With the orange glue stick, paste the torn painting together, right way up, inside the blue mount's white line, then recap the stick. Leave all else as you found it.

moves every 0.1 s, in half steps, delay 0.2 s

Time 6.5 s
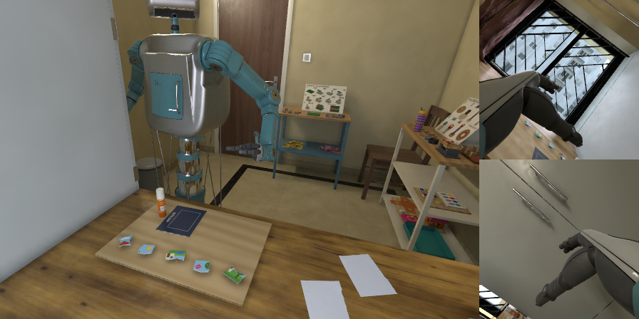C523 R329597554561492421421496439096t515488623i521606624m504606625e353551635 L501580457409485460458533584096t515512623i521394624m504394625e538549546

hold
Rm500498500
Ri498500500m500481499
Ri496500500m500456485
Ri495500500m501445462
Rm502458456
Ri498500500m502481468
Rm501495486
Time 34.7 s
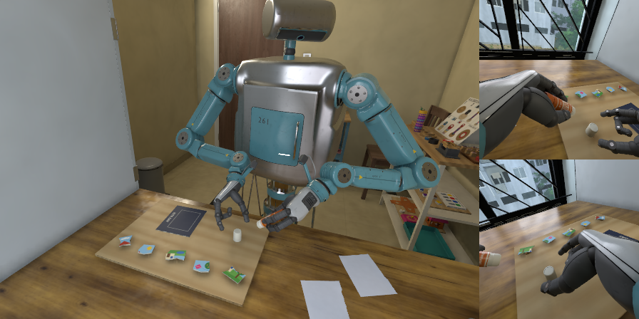C523 R501621409536564432410505457047t515505625i515589626m506544574e453588499 L526606390429567523531500595016t515470624i524440625m506439625e639582419

R495476506
R498492504
hold
hold
Lt503478492i497512496
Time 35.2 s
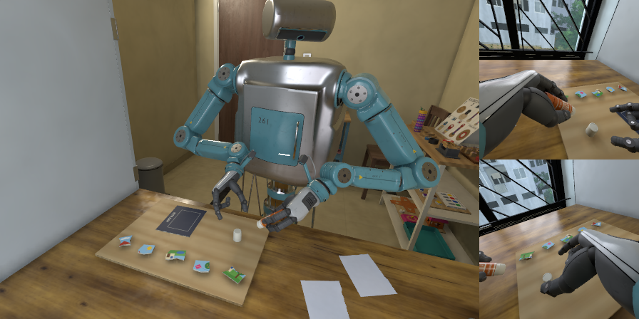C523 R500615411536564432410505457047t515504625i515589626m506544574e450587501 L526606390429567523531500595016t515470624i524440625m506439625e639582419

Rt500499500i500501500
Rt500496500i500505500
Rt500490500i500511499
Rt500487499i500514498
Rt500488498i500511498
hold
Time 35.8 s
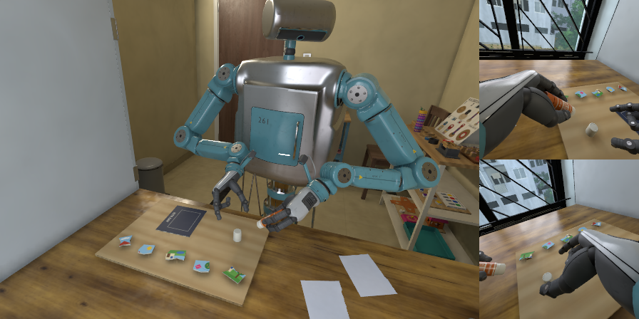C523 R500615411536564432410505457054t515500625i515595626m506544574e451587501 L526606390429567523531500595016t515470624i523439626m506439625e639582419

hold
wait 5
Lt503477492i498513495
hold
hold
hold
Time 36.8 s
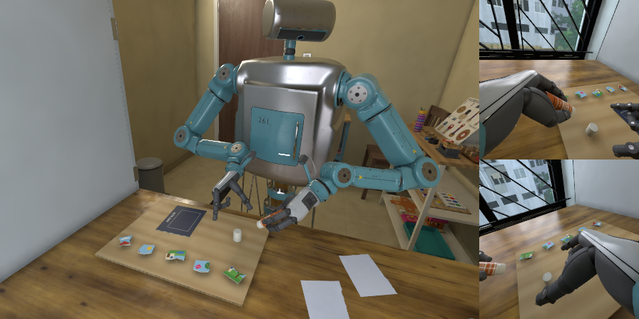C523 R500615411536564432410505457072t515488623i515606624m506544574e451587501 L526606390429567523531500595016t516470624i523439625m506439625e639582419

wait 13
Lt502477492
hold
hold
hold
hold
hold
hold
R487504509501506503500t500511502i500495502 L476502508491514496500
R475508519501514503500t500516501i500490502e500502513 L446506518482528491500
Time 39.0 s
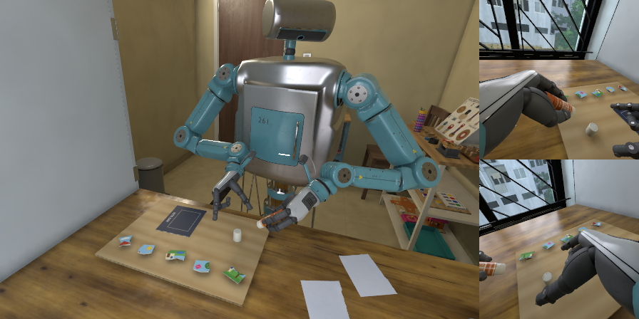C523 R500615411536564432410505457072t515488623i515606624m506544574e451587501 L526606390429567523531500595016t515470624i523439625m506439625e639582419

R468512524500520500500t500517497i500489502e500504518 L423508525477540489500
R467512526500522500500t500513491i500488498e503504521 L412508530473546487500
R461514530501524503500t500512483i500490493e505504527 L403508535469552485500
R456518536501528503500t500509486i500490488e506504529 L397510538466554483500
R450520538499530502500t501510491i501489484e506506529 L394510539466556483500
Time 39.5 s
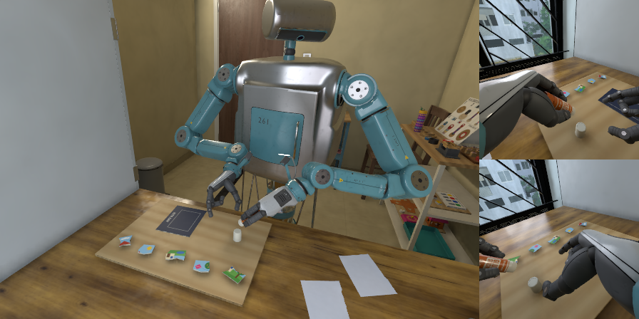C523 R493617416525565428404504471043t516509618i515590625m506544574e451587505 L510608396444578529559512580016t515470624i523439625m506439625e626584409

R447518539499532502500t500504497i501490489e506506528 L393510541466558483500
R449518540501532503500t500503499i500497494e512506530 L393510541466556483500
R452520539501532503500t500502499i500497498e524512538 L393510541466556483500
R454520535501530503500t500501499e530514544 L393510541466556483500
R458522531501526503500t500504499i501493498m500500498e532514540 L395510542468556484500
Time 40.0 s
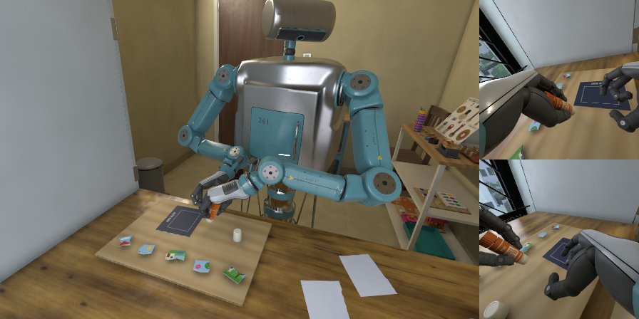C523 R479622426503565424400502498026t516519607i516576608m506544574e452589513 L483612406472593524592519536016t515470624i523439625m506439625e594581394

R465522525501522503500t500499500i500499500m500500501e531512533 L400512540469554485500
R473524523501518503500t501505499i501495499m500500498e531512528 L408516537471548486500
R479522516499514502500t501499501i500502501m500500501e524508523 L426522533475540488500e396454540
R485520513500510500500e519506516 L446528525481530493500e421462539
R492518507500506500500t500498501e517506511 L468530511488518497500e452478530
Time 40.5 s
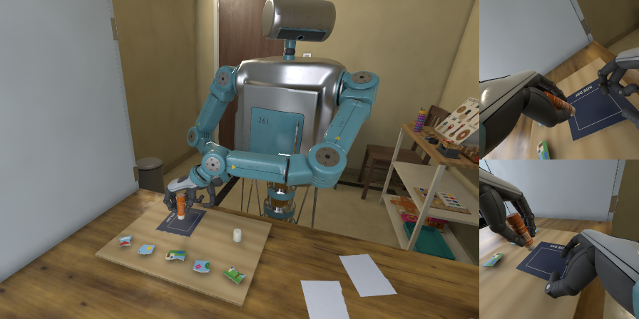C523 R469628434486565426402500519020t517522606i517571607m506544573e460592523 L458616416493600505599507485016t515470624i523439625m506439625e558566395

R496516503e515506510 L483526503494508499500
R497510501500502500500 L495518502
R499504502 L500508500500500500500
hold
Lt501477492
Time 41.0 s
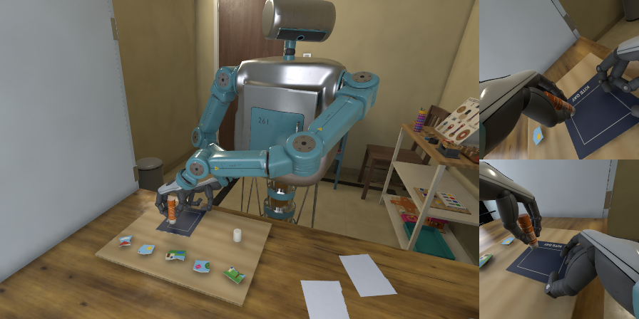C523 R467632435483565426403500523023t517521607i517574608m506544574e464593526 L452622418496600498596503473016t515470624i523439625m506439625e546562402

hold
R500504500 L500502500
R501508498 L500508500501500498500
R501512498 L500512500502500496500
R500514500 L501514498
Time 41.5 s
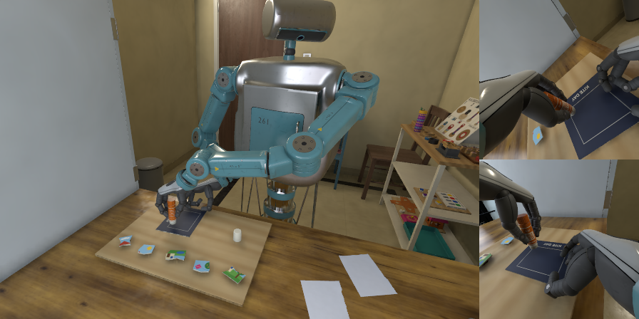C523 R467632435483565426403500523023t517521607i517574608m506544574e464593526 L452622418497600498596503473016t514470624i523439625m506438625e546562402

R500514500 L500512500503500499500
R500512500 L500510500
L500506500
hold
hold
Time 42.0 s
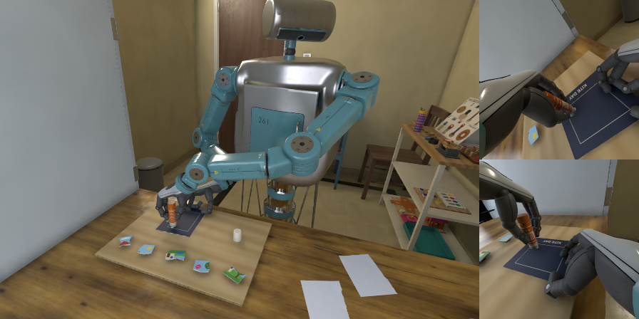C523 R467635435483565426403500523023t517521607i517574607m506544574e465594526 L452624418498600500596502473016t514470624i523440625m506438625e545563404

Rt499499500i499500501 L501506498
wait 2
L511506496
Rt499500500 L519506494
L526506493
Ri499501501 L526506493
L526506493
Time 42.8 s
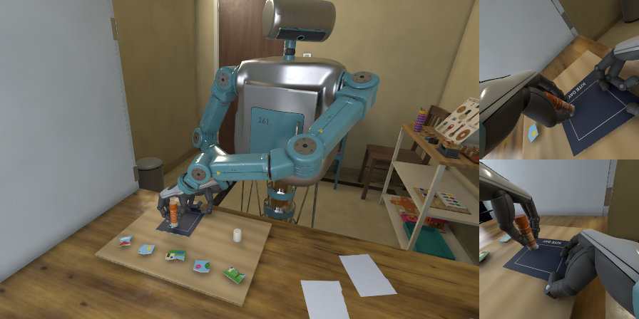C523 R467635435482565426403500523023t517520606i517573607m506544574e465594526 L454624418498600500596502473016t514470624i523440625m506438625e547563402

Rt498500500 L525506490
Rm501500501 L526506493
L523506494
Ri499501501 L507506499
L490506506t504477492m500511496
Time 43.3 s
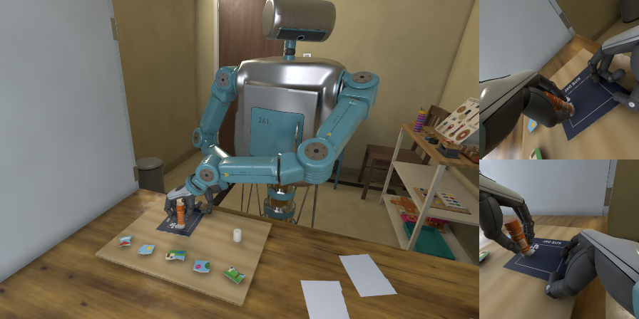C523 R467635435482565426403500523023t516520606i517573607m506543575e465594525 L460624416498600500596502473016t514470624i523440625m506438625e553565397

Ri499501501 L481506511
L478506514
Rm500500499 L478506514
Rt499500500 L478506514
Rm499500499 L478506514
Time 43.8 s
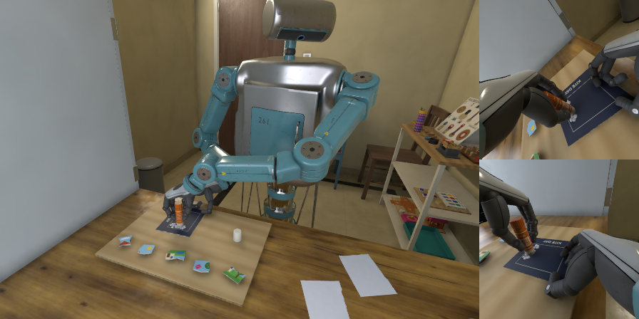C523 R467635435482565426403500523023t516520606i516573608m507544575e465594525 L457624418498600500596502473016t515470624i523440625m506439625e551564399

L481506511
L497506505
L515506501
L526506497
L528506494
